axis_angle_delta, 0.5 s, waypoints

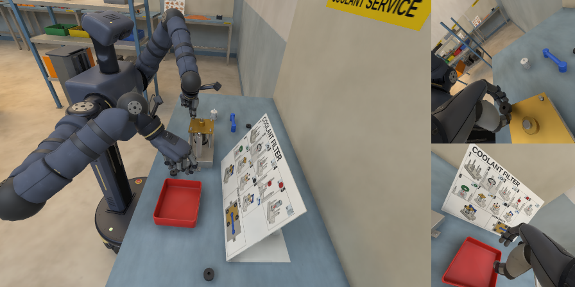R 426 -338 1044, 0 0 -100, 100 -6 0, 40, tips 15 19 124, 24 75 125, 6 74 125, -10 40 66, -21 39 60. L 382 34 1011, 0 0 -100, 31 -95 0, 22, tips 15 -29 124, 24 -65 126, 6 -66 123, -10 -43 56, -22 -42 51. Base. Camera 571 -768 1497, -7 78 -62, 99 14 6

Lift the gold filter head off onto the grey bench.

right position: 0.0 0.1 0.0; rotation: -0.35 -0.05 0.93 0.7; gripper: 4.0; thumb: 0.0 0.1 0.0; index: 0.0 0.0 0.0; middle: 0.0 0.0 0.0; little: 0.0 0.0 0.0
left position: 0.0 0.1 1.2; rotation: -0.88 0.45 0.14 0.4; gripper: 0.8; thumb: 0.2 -0.9 -0.2; index: -0.1 0.8 -0.2; middle: 0.0 -0.1 0.1; ring: 0.0 0.0 0.0; little: 0.0 0.0 0.0
